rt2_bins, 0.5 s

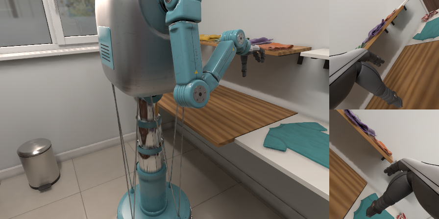R 417 -233 1112, 42 4 -90, 90 8 43, 96, tips 15 -12 123, 21 104 125, 4 106 126. L 409 219 1083, 27 -16 -95, -82 48 -31, 96, tips 15 12 123, 22 -104 125, 4 -106 126. Base. Camera -379 -839 1328, 45 79 -41, 87 -50 -2

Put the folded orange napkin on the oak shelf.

1 128 128 128 128 128 128 0 128 128 128 128 128 128 128 128 128 128 128 128 128 128 128 0 128 128 128 128 128 128 128 128 128 128 128 128
